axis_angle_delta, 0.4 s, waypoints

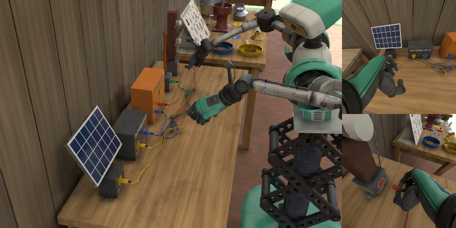R 625 -428 859, 47 15 -87, 6 -99 -14, 3, tips 18 33 106, 18 58 108, 6 45 63, -10 43 56, -22 42 51. L 418 396 1077, 17 -39 -91, -90 -43 1, 15, tips 17 -26 107, 17 -68 107, 6 -43 74, -10 -40 66, -21 -39 60. Base. Camera 262 1528 1807, 19 -82 -53, -97 -23 0

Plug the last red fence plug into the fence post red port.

right position: 2.4 0.4 -0.1; rotation: 0.06 0.65 0.76 1.6; gripper: 0.0; thumb: 0.0 0.5 -0.2; index: 0.1 -0.5 -0.3; middle: 0.0 0.0 0.0; ring: 0.0 0.0 0.0; little: 0.0 0.0 0.0
left position: 0.0 0.0 0.0; gripper: 1.5; thumb: 0.0 0.0 0.0; index: 0.0 0.0 0.0; ring: 0.0 -0.1 0.0; little: 0.0 0.0 0.0
base: 0.0 0.0 0.0
